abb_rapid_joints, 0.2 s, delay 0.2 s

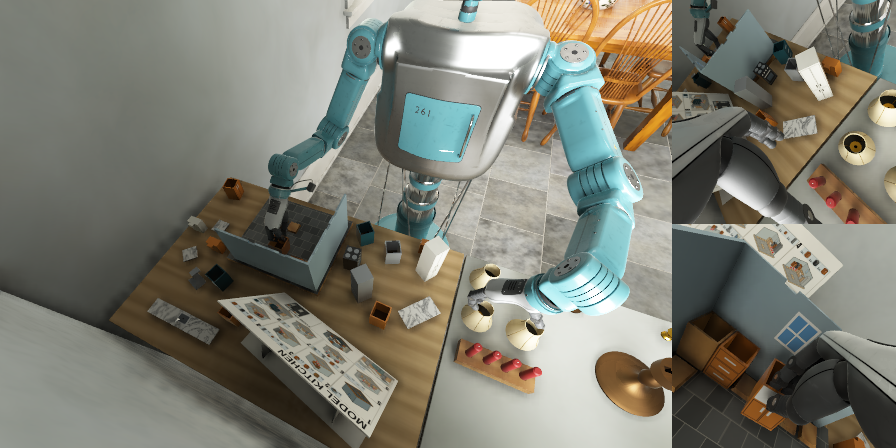R joints 12 18 7 100 22 -68 -2, 509 -343 124, 11 5 -99, 99 -3 11, 0, tips 15 38 124, 24 51 125, 6 52 125. L joints 76 26 -50 54 74 -101 -79, 564 269 273, 6 35 -94, 16 92 35, 96, tips 15 12 123, 21 -106 124, 4 -106 125. Torso joints 391. Base. Camera 879 60 917, -50 -27 -82, -40 91 -6
T_ROB_R: MoveAbsJ [12.5,17.9,7.5,100.5,22.0,-67.7,-1.6], vmax, fine, tool0;
T_ROB_R: g_MoveTo 0.0;
T_ROB_R: Set_thumb [14.8,37.9,124.3];
T_ROB_R: Set_index [23.8,50.7,125.3];
T_ROB_R: Set_middle [6.0,51.5,125.0];
T_ROB_L: MoveAbsJ [75.6,26.5,-49.9,54.0,74.0,-101.4,-78.8], vmax, fine, tool0;
T_ROB_L: g_MoveTo 96.0;
T_ROB_L: Set_thumb [15.1,12.0,123.1];
T_ROB_L: Set_index [21.2,-105.7,124.2];
T_ROB_L: Set_middle [4.1,-106.2,125.3];
Set_torso [391.1];
Set_base [0.0,0.0,0.0];

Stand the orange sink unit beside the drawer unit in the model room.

T_ROB_R: MoveAbsJ [17.6,17.2,8.1,91.7,28.4,-65.1,-3.0], vmax, fine, tool0;
T_ROB_R: Set_thumb [16.2,50.8,120.0];
T_ROB_R: Set_index [22.4,44.8,123.0];
T_ROB_R: Set_middle [5.4,46.0,121.9];
